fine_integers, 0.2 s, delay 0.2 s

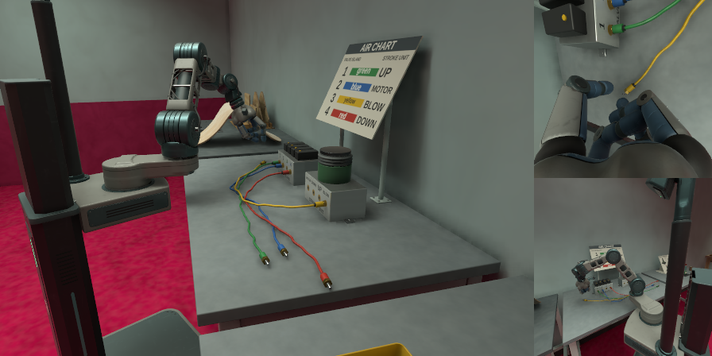R 631 79 113, 33 -30 -89, -27 88 -40, 14, tips 0 -35 157, -16 0 128, 0 -2 148, 23 0 96. Base. Camera -270 -1094 420, 60 74 -31, 77 -63 -1
63095,7854,11257,-4821,27707,-5284,1378,0,-3469,15715,-1562,0,12779,0,-190,14791,2254,0,9647,0,0,0

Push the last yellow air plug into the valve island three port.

62867,7921,6766,-4827,27704,-5294,1178,0,-3395,15716,-1820,0,12456,0,-443,14677,2342,0,9843,-4,0,-1
